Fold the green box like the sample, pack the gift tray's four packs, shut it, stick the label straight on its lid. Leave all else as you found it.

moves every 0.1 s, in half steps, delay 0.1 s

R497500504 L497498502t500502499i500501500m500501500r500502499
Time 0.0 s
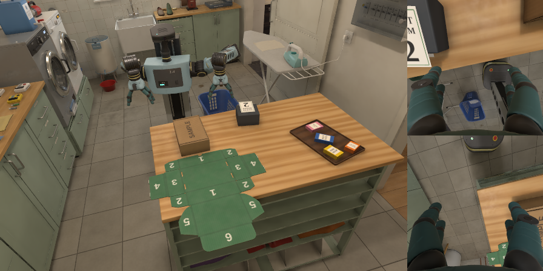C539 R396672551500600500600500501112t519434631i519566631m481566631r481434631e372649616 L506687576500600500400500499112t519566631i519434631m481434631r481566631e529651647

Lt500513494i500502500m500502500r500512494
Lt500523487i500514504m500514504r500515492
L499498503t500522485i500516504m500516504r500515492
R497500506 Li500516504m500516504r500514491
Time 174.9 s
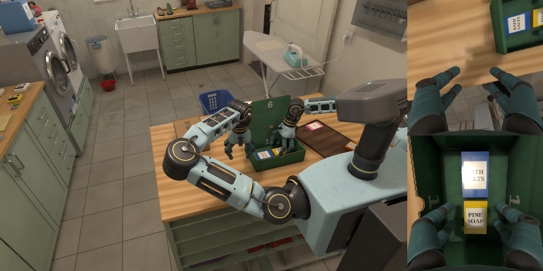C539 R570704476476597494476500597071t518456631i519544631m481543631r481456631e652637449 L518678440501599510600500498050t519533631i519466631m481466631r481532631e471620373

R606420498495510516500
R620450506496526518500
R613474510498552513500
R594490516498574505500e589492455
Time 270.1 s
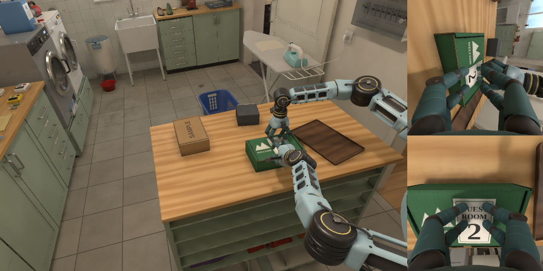C539 R567696481500600501598500519025t518479630i519521630m481521630r481479630e642630466 L555682444490554584495416553019t519517631i519482631m481483631r481517631e556635323

R509492463t500498501i500502501m500501501r500499501 L403442458485512497500
R509506463 L407444456485514497500
R507516476 L412450457485514497500
R503504489r500499500 L438464471489512497500
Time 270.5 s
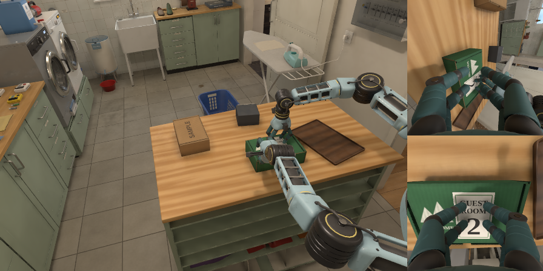C539 R568696477499600503598500519028t519477631i519522631m481522631r481478631e644628466 L538673438495561579497421561019t519517631i519482631m481483631r481517631e555636319

R502486495497500499500 L465482483
R504486479498500501500 L489492492
R509492463501500502500
R510508465503500501500
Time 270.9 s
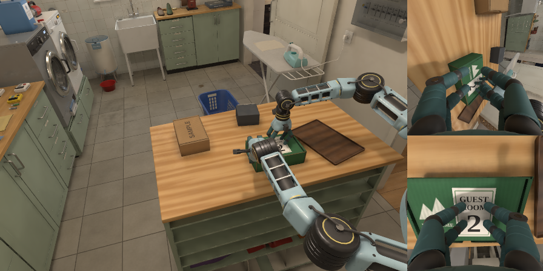C539 R568695476499600502598500519029t519477631i519522631m481523631r481477631e644628466 L532670436499564577499423564019t519517631i519482631m481483631r481517631e555637320

R506516478
R503504489499500498500e497514502
R501486493497500499500
R504484479 L501500497
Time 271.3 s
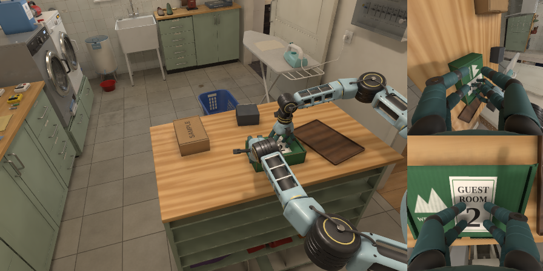C539 R569696471499600503598500519029t519477631i519522631m481523631r481477631e645629467 L532670435499564577499423564019t519517631i519482631m481483631r481517631e555637320

R507492464500500500500
R508508466503500501500
R505520476
R503518489
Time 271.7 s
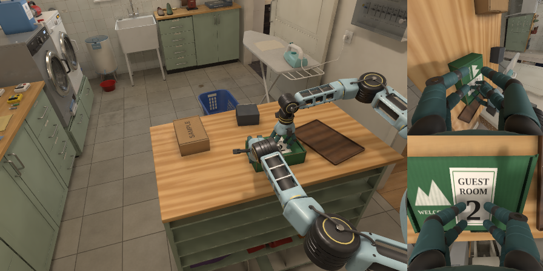C539 R570696467499600504598500519029t519477631i519522631m481523631r481477631e646629467 L532670435499564577499423564019t519517631i519482631m481483631r481517631e555637319

R502506495
R503472496
R507438496
R533410498503500505500
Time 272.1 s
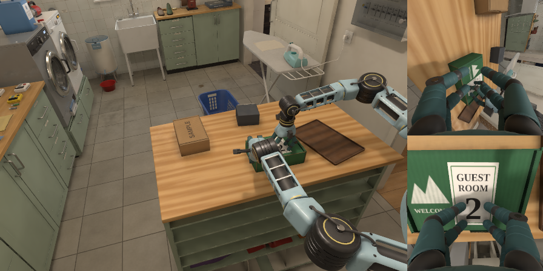C539 R570695467499600504598500519029t519477631i519523631m481522631r481477631e647628467 L532670436499564577499423564019t519517631i519482631m481483631r481517631e555637320

R564402496506500510500
R590402498508500514500
R602406498506498515500
R606408498506498515500
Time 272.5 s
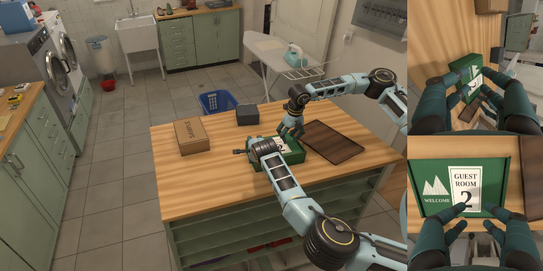C539 R579680467493600507598505519029t519477631i519523631m481523631r481477631e662626470 L532670435499564577499423564019t519517631i519482631m481483631r481517631e555637319

R602414498508498514500
R583430497507500512500
R560448496505500509500
R535470497
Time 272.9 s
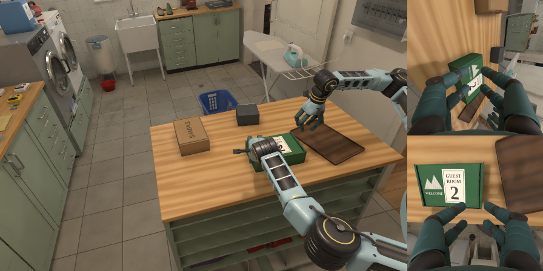C539 R594667467484598510597513521029t519477631i519523631m481523631r481477631e678630471 L532670436499564577499423564019t519517631i519482631m481483631r481517631e555637320

hold
hold
hold
hold
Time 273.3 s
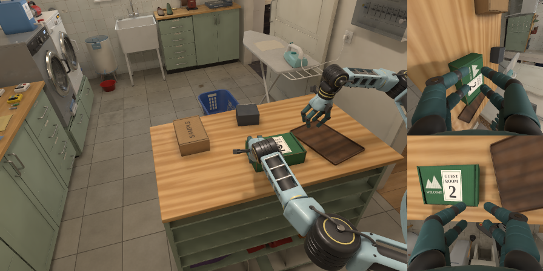C539 R597664467483598511597514521029t519477631i519523631m481523631r481477631e679631471 L532670436499564577499423564019t519517631i519482631m481483631r481517631e555637320

R503498496
hold
R503498496 L503498496
R502498495
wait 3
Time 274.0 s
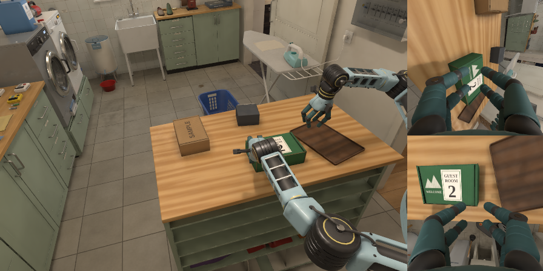C539 R597664467484598511597514521029t519477631i519523631m481523631r481477631e679631471 L532670435499564577499423564019t519517631i519482631m481483631r481517631e555637320

hold
hold
hold
hold
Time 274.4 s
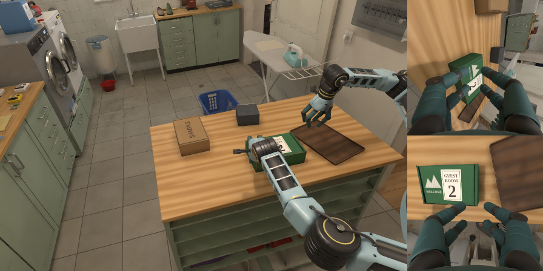C539 R597664467484598511597514521029t519477631i519523631m481523631r481477631e679631471 L532670435499564577499423564019t519517631i519482631m481483631r481517631e555637319

hold
hold
